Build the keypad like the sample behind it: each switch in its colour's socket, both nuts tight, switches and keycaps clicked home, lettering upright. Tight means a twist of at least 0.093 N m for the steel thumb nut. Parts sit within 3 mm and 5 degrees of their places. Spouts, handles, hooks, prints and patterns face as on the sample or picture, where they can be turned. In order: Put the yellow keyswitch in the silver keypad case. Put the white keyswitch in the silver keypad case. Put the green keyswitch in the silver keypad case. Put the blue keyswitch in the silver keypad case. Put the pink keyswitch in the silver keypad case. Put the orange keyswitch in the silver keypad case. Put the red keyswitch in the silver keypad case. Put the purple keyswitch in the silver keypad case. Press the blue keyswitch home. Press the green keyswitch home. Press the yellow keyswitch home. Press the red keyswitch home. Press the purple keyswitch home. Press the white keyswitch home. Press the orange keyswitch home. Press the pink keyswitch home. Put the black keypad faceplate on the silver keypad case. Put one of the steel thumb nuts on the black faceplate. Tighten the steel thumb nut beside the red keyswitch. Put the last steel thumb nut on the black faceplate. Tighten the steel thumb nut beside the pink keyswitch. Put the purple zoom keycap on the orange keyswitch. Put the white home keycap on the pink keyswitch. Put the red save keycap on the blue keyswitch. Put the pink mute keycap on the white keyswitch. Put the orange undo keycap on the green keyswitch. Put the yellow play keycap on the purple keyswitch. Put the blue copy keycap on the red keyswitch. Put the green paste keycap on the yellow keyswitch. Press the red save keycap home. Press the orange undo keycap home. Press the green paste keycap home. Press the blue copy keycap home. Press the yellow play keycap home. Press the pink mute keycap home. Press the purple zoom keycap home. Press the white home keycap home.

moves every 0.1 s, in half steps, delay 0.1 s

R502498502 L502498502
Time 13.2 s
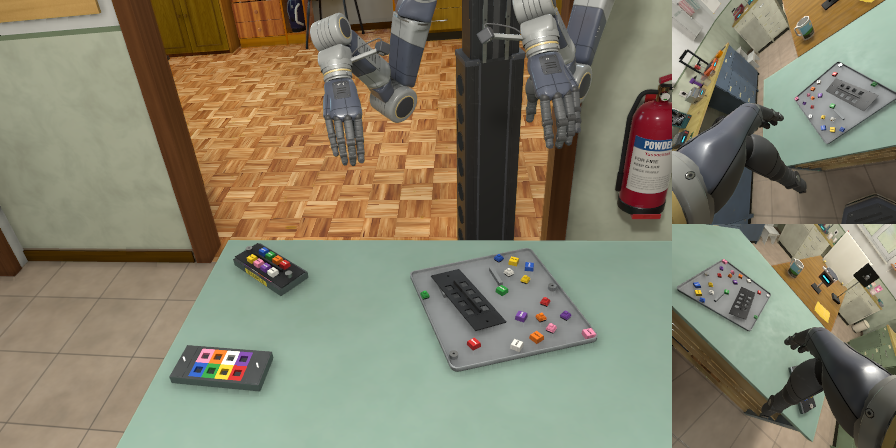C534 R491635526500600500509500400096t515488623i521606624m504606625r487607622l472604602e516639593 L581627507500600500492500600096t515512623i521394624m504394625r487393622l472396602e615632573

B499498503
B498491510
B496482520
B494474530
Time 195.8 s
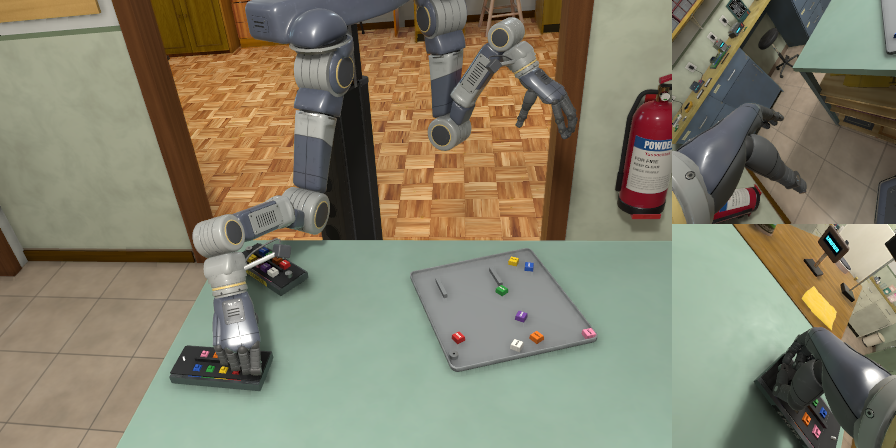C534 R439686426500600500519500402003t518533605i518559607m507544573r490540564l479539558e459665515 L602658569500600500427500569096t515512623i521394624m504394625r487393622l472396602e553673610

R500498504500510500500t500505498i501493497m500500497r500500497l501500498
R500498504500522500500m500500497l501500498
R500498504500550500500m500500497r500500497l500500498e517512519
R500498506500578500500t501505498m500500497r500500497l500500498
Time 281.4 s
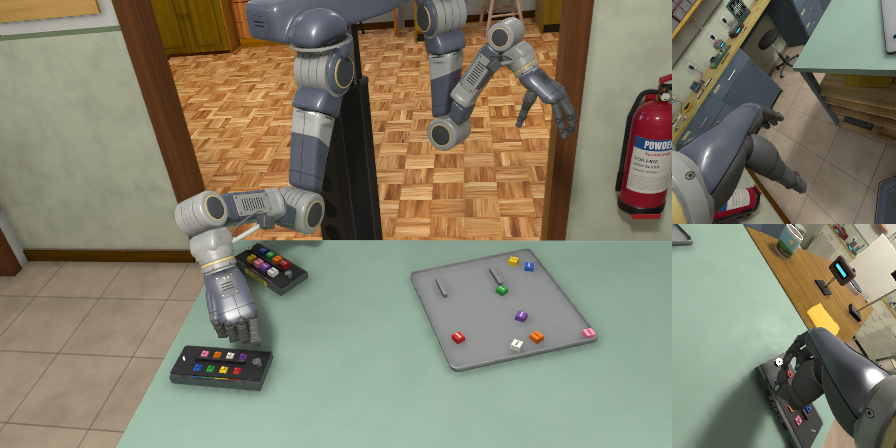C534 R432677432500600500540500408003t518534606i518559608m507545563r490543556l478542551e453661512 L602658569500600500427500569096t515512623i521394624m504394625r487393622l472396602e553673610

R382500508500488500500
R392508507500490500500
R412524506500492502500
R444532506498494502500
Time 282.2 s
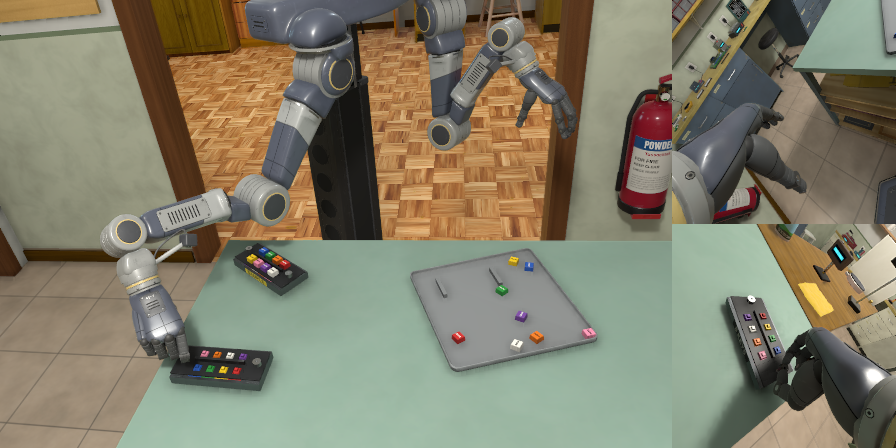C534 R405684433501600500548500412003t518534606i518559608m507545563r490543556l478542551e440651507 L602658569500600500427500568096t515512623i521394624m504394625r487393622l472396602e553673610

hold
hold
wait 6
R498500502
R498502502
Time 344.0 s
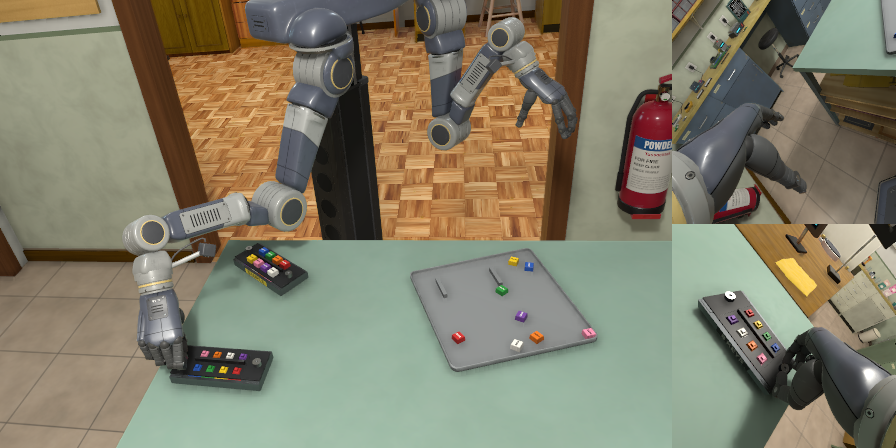C534 R405687433500600500519500402005t518531606i518559608m506544574r490540566l479539559e447657510 L602658569500600500427500569096t515512623i521394624m504394625r487393622l472396602e553672610

Rt501511495i502491494l501500497
R500496504500502500500t501506497i501493496m500500497r500500497
R500496504500508500500t500507497i501491496m500500497r500500497l501501497
R500498504500516500500t501508497i502490495m500500497r500500497
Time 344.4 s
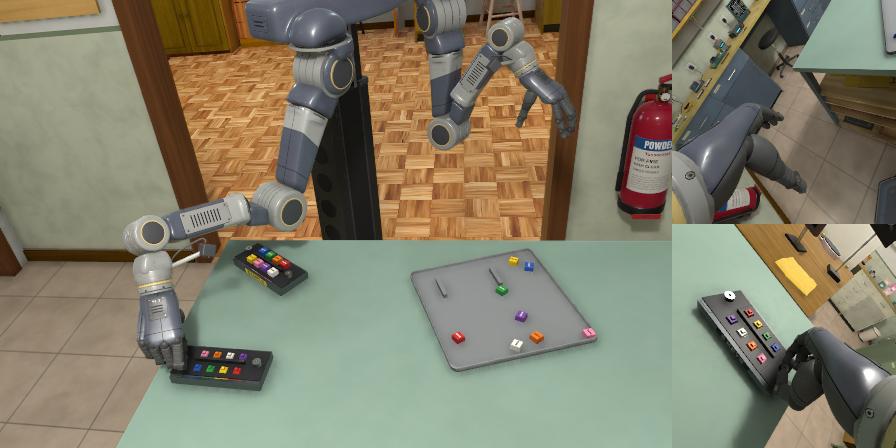C534 R405687433500600500517500401003t518533606i518559608m506544571r490540562l479539556e448658511 L602658569500600500427500569096t515512623i521394624m504394625r487393622l472396602e553672610

R500498504500536500500t501509496m500500497r500500497l500500498
R498498504500554500500i502489494m500500497r500500497l500500498e529524518
R500498504500564500500t501511495i502487493m501500497l500500498
R500498504500570500500t501512494i502486492m501500497r500501498l500501498
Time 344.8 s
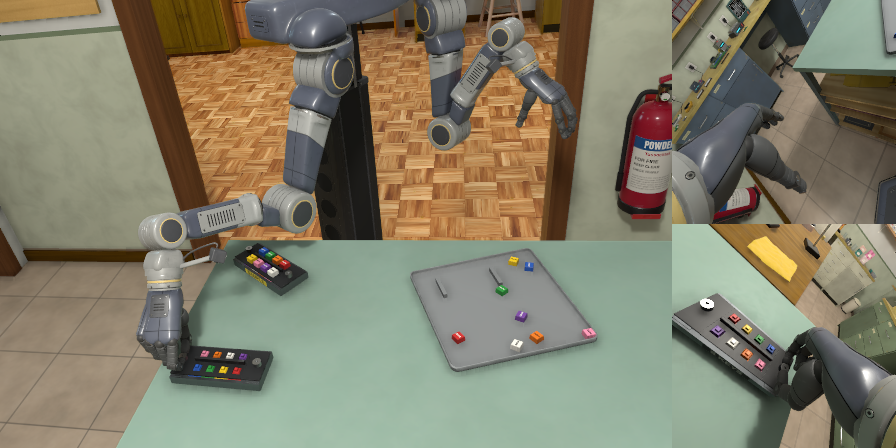C534 R405687433500600500473500404003t517534606i518559608m506544566r491540559l479540553e454662514 L602658569500600500427500568096t515512623i521394624m504394625r487393622l472396602e553673610

R498498504500572500500t502513493i503486491m500500497r499501498l500501498
R500500504500572500500t503515492i502484490
R502500504500570500500t503517490i499483488m500501498r499501499l500501499
R500500506500570500500
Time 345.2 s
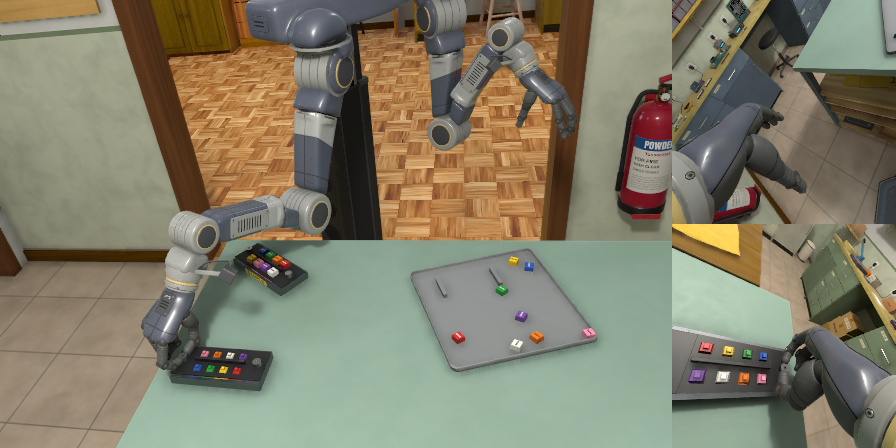C534 R405687433500600500432500427003t516534606i519559609m506544564r490541557l478541551e461665514 L602658569500600500427500568096t515512623i521394624m504394625r487393622l472396602e553673610

R500500506500568500500r500502499
R500500506500562500500t505517490
R500500506500544498500
R500498504502526498500
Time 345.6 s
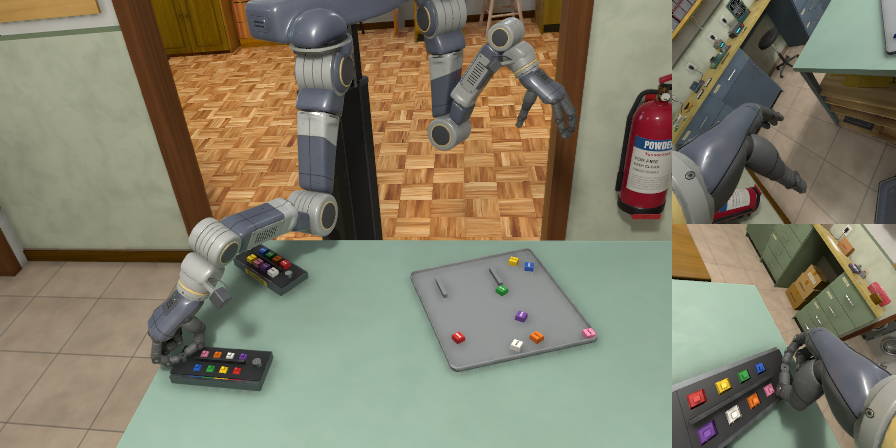C534 R405687434500600499407499462003t514534606i520558608m507545563r490542556l478542551e464663509 L602658569500600500427500569096t515512623i521394624m504394625r487393622l472396602e553673610

R500498504502512500500
hold
hold
R500496504t505513493i501487491
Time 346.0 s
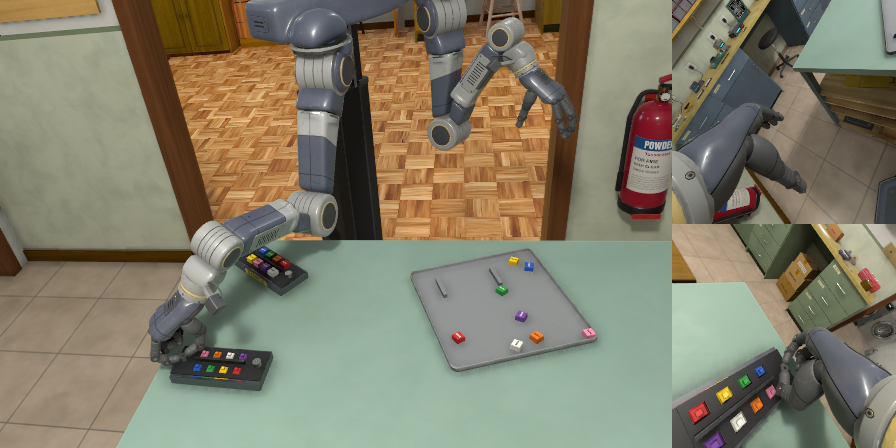C534 R405687434499600500405500467003t514534606i520558608m507545563r490542556l478542551e464663508 L602658569500600500427500569096t515512623i521394624m504394625r487393622l472396602e553673610

R500494504500496498500t502505498i500495498
R502490502498482500500t499499500i498501500
R502488498498464500500t498497500i496503500e489506517
R500494502500446500500t499496501i499504500
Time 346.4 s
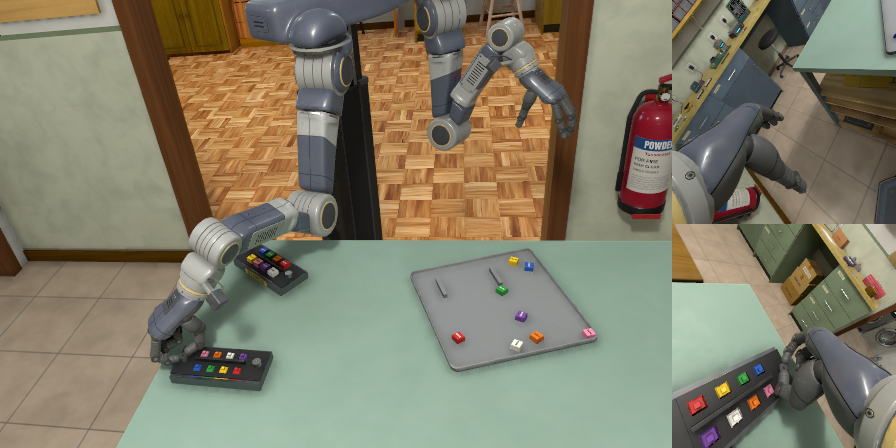C534 R405686434500600500411500455004t515534606i519559608m507545563r490542556l478542551e463663510 L602658569500600500427500569096t515512623i521394624m504394625r487393622l472396602e553673610

R498498502500430500500t500495501i500505500m500500501
R498498500500424500500t501498500i499504500m500499505r500498503l500500503
R498498502500426500500t502499499m500498507r500498506l500499503
R498500502498434498500t502500500m500498508r500498505l501498506
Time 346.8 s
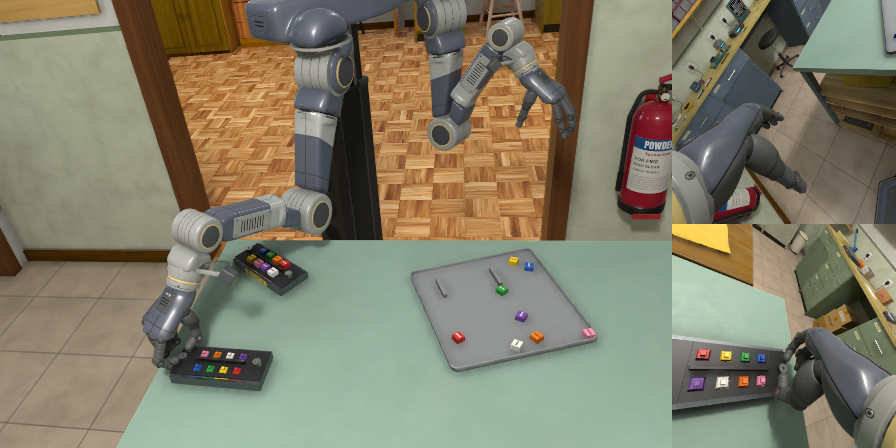C534 R404686434500600500453500412009t516530606i519564608m507543569r490540560l478541554e459664514 L602658569500600500427500569096t515512623i521394624m504394625r487393622l472396602e553673610

R500502502498446498500i499500499m500500506l500499503
R500504502500468500500t501500500r500500502l500500503
R500504502500488500500m500501502r500500502l500500502
R500502502500496500500r500500502
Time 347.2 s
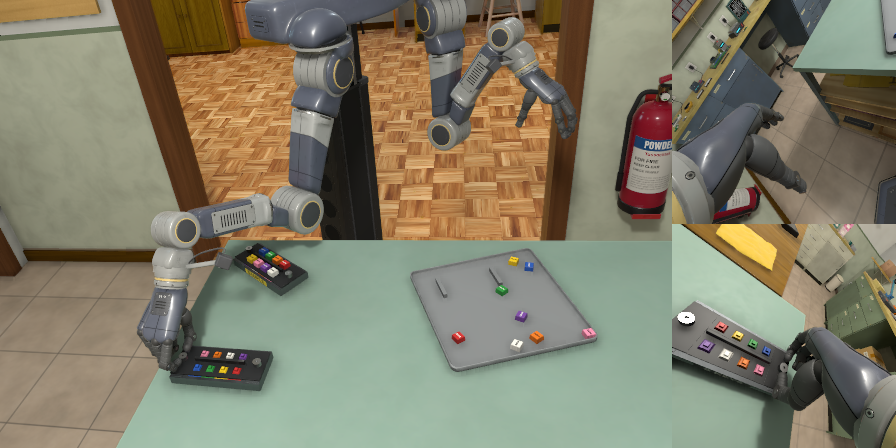C534 R404687433500600500472500404009t517530606i518564608m507544573r490540563l478540557e456663514 L602658569500600500427500569096t515512623i521394624m504394625r487393622l472396602e553673610

Rr500500502
Rr500500502l500500501
Rr500500502
Rt500504500i500496500l501499501
Rt500505500i500495500
hold
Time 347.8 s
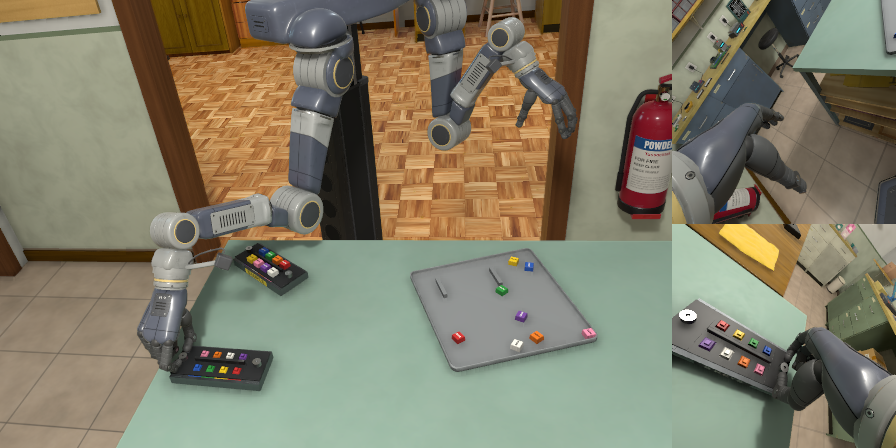C534 R404687433500600500473500404005t517532606i518562608m507544574r490540566l479539559e455663514 L602658569500600500427500569096t515512623i521394624m504394625r487393622l472396602e553673610

Rt500501500i500495500
Rt500498500i500499500
Rt501504497i501494497m500500499r500500499l500500499
Rt502512493i503488492m500500497r500500497l500500497
Rt502517491i503484490
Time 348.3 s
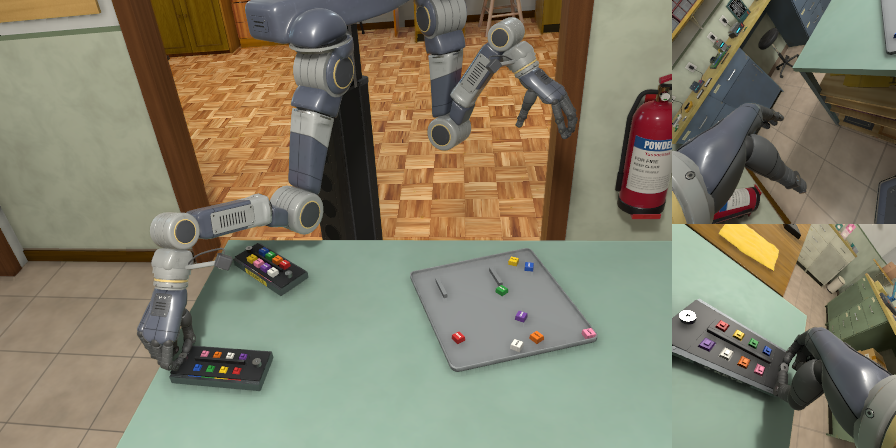C534 R404687433500600500473500404003t518534606i519559607m507544572r490540565l479539558e455663514 L602658569500600500427500569096t515512623i521394624m504394625r487393622l472396602e553673610

Rm500500497r500500497
R502498502498506500500t502517491i502483490m500500497r500500497l501501498
R502498504498516500500m500500497l501501498
R502500504500536500500i502483489m500500497r500500497l501501498
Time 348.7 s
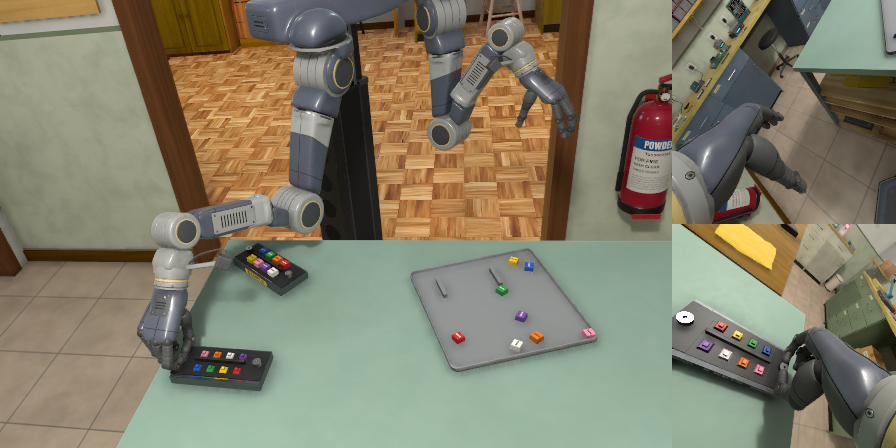C534 R404687433500600499467499406002t516534606i518559608m507544569r490540561l479540555e457663514 L602658569500600500427500569096t515512623i521394624m504394625r487393622l472396602e553673610

R500500504502554500500t504517490i504482488m500500497r500500497l500500498
R500500504500562500500
R502500504500562500500m500500497r500501497l500500498
R502500504500544500500
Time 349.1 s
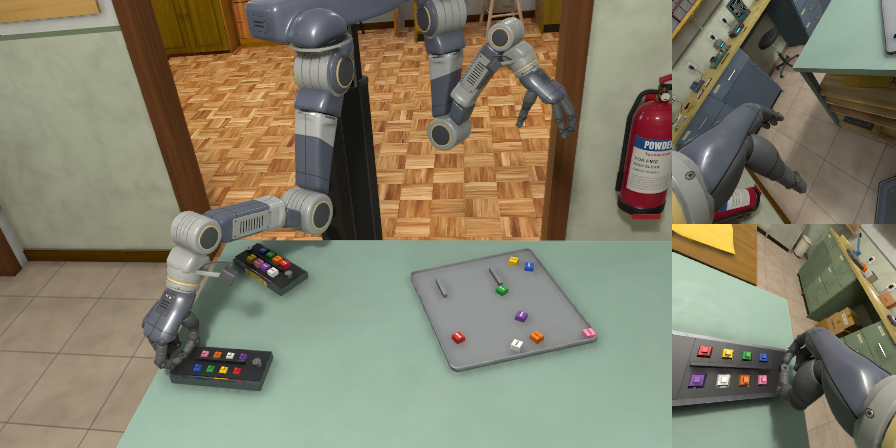C534 R405687433500600500430500428002t515534606i518559608m507544565r490540558l479540553e462665513 L602658569500600500427500569096t515512623i521394624m504394625r487393622l472396602e553673610

R500500502500524500500
R500500504500512500500m500501498r499501499l500501499
hold
hold
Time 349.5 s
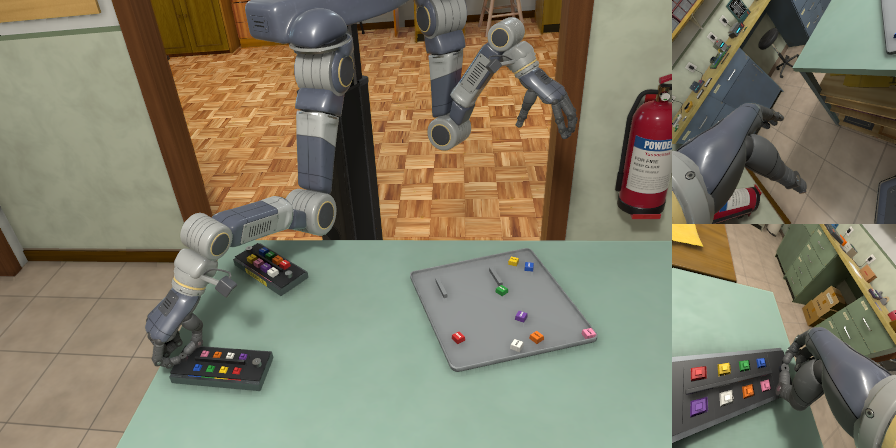C534 R405687433500600499423500437003t514534606i518559608m507545563r490541557l478541552e463664512 L602658569500600500427500569096t515512623i521394624m504394625r487393622l472396602e553673610

R500496504t505513493i503486492r500501500
R500494504500498500500t502505498i501495498
R500492504500492500500t500499500i500501500m500500501r500499500e490500505
R498490502500486500500t500497500i500502500r500499500
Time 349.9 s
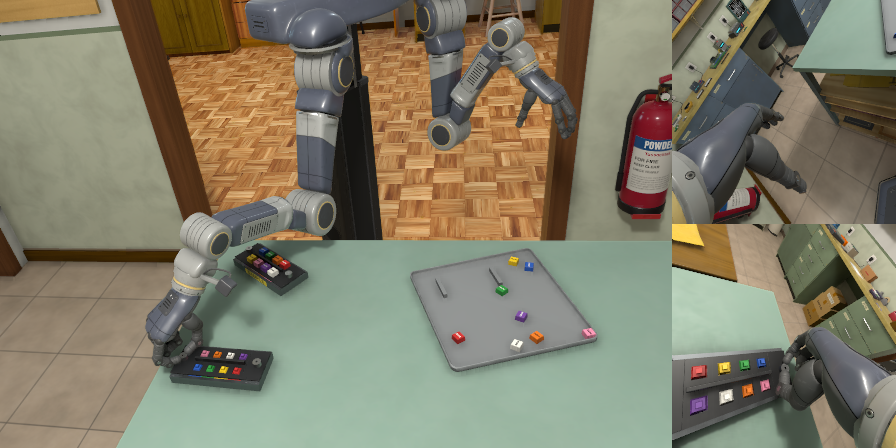C534 R405686434500600500424500434003t515534606i518559609m507545563r490541557l478541551e462664513 L602658569500600500427500569096t515512623i521394624m504394625r487393622l472396602e553673610

R498494502500480500500t500496501i500504500
R498500502500478500500t500496500i499505500m500499502r500500501l500499501
R498504504500486500500t501498500m500499505r500498503l500500503
R500506504500494500500t502499500m500500506r500499505l500499503
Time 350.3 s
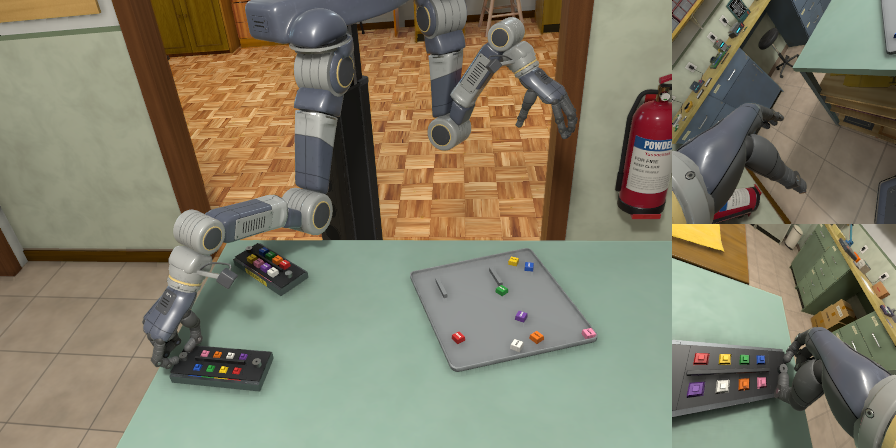C534 R404686434500600500434500425009t515530606i517564608m507544565r490540558l478540553e460664514 L602658569500600500427500568096t515512623i521394624m504394625r487393622l472396602e553673610

Rt502499500i500501499m500500506l501499506
Rt502499500m499500506r500500503
Rr500500502l501499504
Rr500500502l500500502
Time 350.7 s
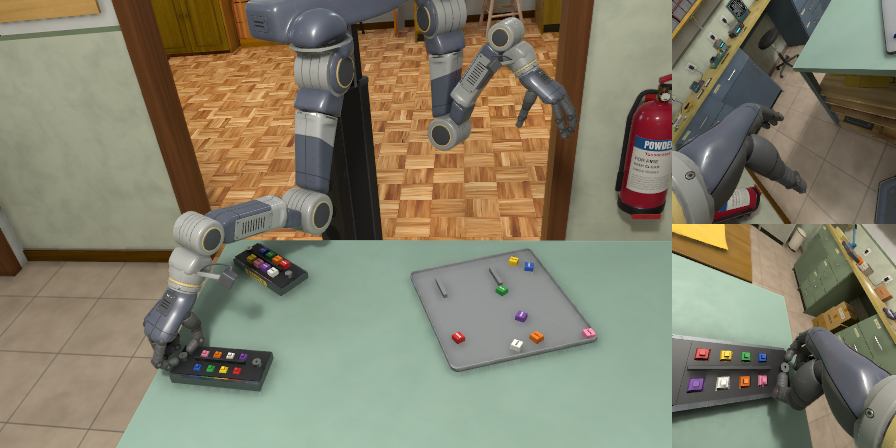C534 R405687434500600500435500424010t517529606i518565608m506544573r490539563l479539559e461665514 L602658569500600500427500569096t515512623i521394624m504394625r487393622l472396602e553673610

Rt500504500i500496500m500500502r500501503
Rt500505500r500501503l500500501
Ri500495500
Ri500495500
Rt500497500i500495500
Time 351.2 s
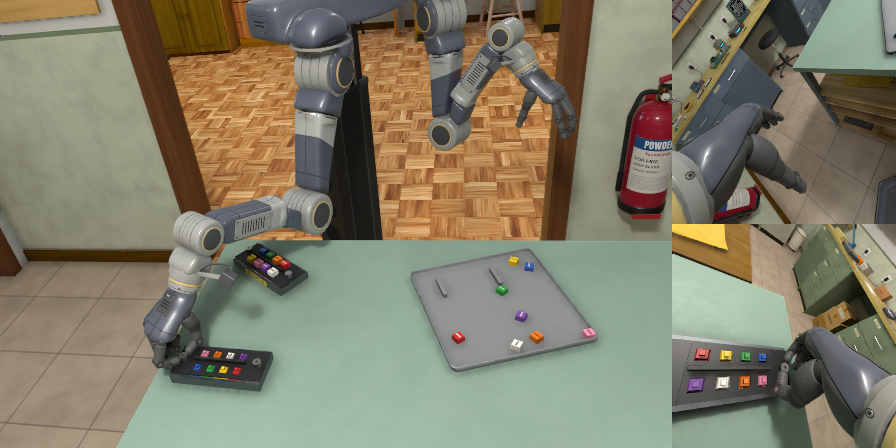C534 R405687434500600500435500424004t517533607i518561608m506543574r490540566l479539560e461665514 L602658569500600500427500569096t515512623i521394624m504394625r487393622l472396602e553673610

Ri500497500
Rt501505497i501494496m500500499r500500499l500500499
Rt502513494i503489493m500500497r500500497l501500497
Rt502518490i503484489
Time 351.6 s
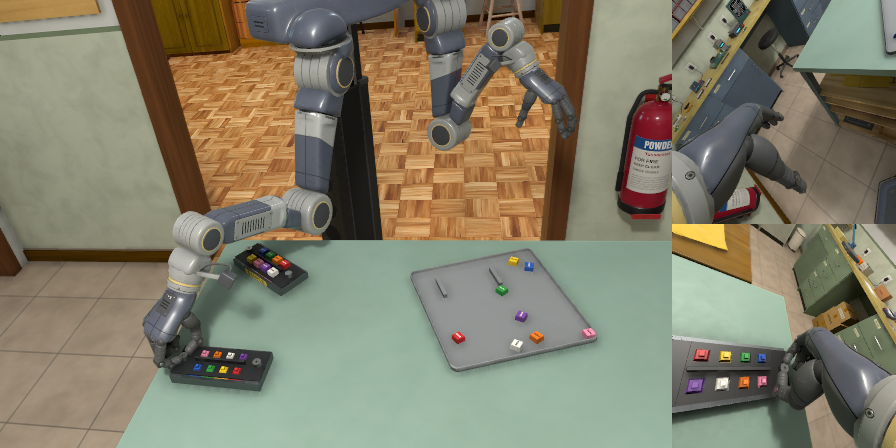C534 R404687434500600501435500424003t518533606i519558608m506544573r490540565l479539559e460665514 L602658569500600500427500569096t515512623i521394624m504394625r487393622l472396602e553673610

Rt502516492m500500497r500500497
R502498500498500500500t501517491i502482489m500500497r500500497l501500497
R502498500498504500500m500500497
R500498502500512500500m500500497r500500497
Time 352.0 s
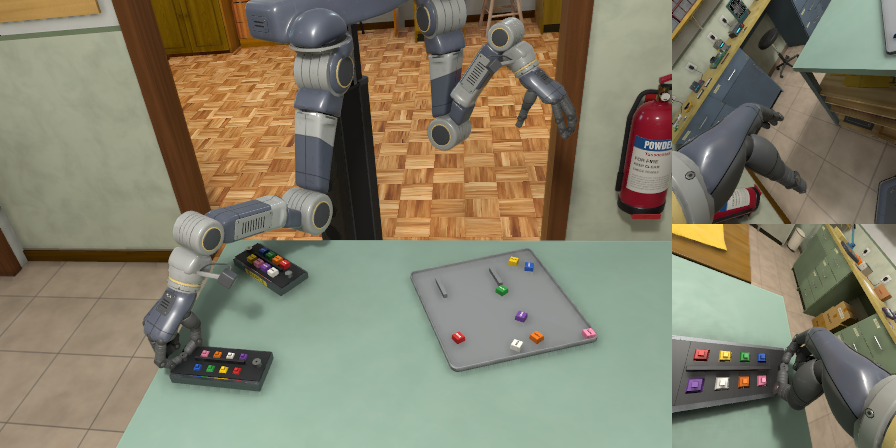C534 R404687434500600500433500425002t517534606i518558608m506544569r490540561l480539555e461665514 L602658569500600500427500569096t515512623i521394624m504394625r487393622l472396602e553673610

R500500502500528500500t503517490i504482488m500500497r500500497l500500498
R500500502500542500500
R500500502500548500500m500500497r500501497l500500498
R500498502500548500500
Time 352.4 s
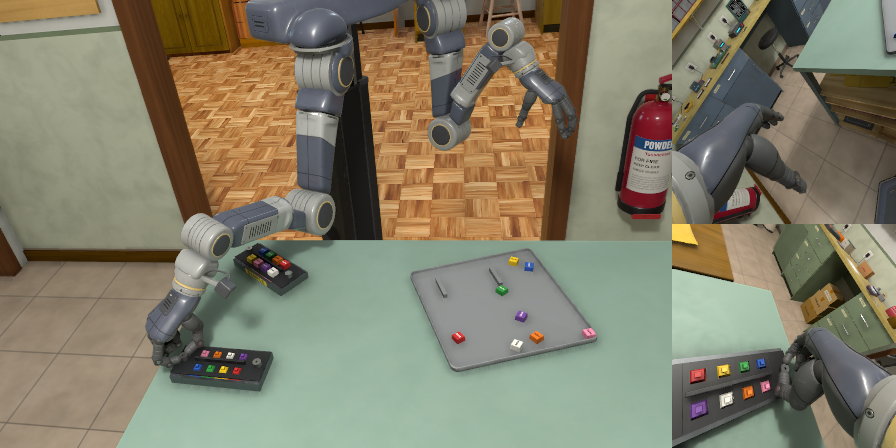C534 R405687433500600500416500446003t515534606i518558609m506544566r490540558l479539553e463664511 L602658569500600500427500569096t515512623i521394624m504394625r487393622l472396602e553673610

R500498502500534500500
R500498502500520500500t506518489m500501498r499501499l500501499
hold
hold
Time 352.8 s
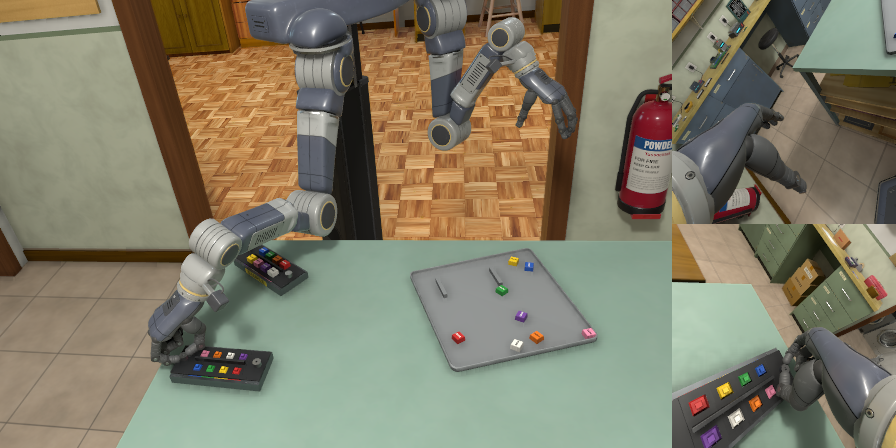C534 R405687433500600500408500462003t514534606i518559609m506544563r490541557l479540552e464663509 L602658569500600500427500569096t515512623i521394624m504394625r487393622l472396602e553673610

Rt506514492i503486491r500501499
Rt502505498i501495498r501500500
Rt500499500i500501500m500500501
Rt499497500i499502500r500499500
Rt500496502i499504500
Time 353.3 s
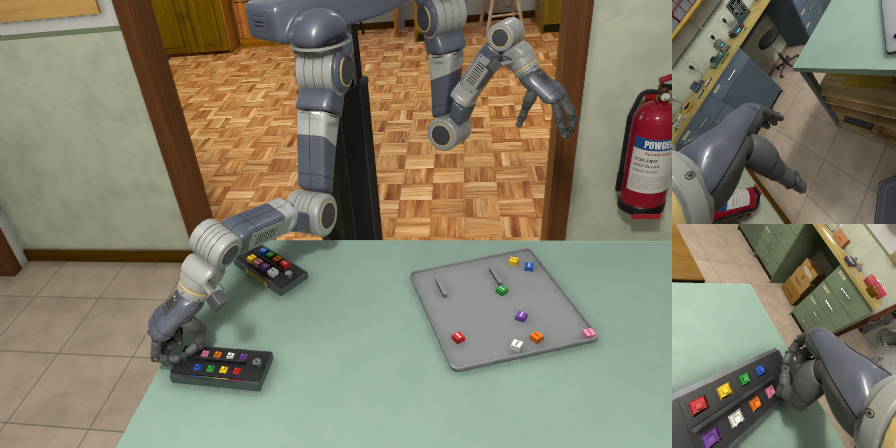C534 R405687433500600500408500462004t513533607i518559609m506545564r491541557l479540552e463663509 L602658569500600500427500569096t515512623i521394624m504394625r487393622l472396602e553673610

Rt500495501i499505500
Rt500497500
Rt502500498i500503499m500499504r500499502l500500503
Rt503501499m500499507r500500505l500499503
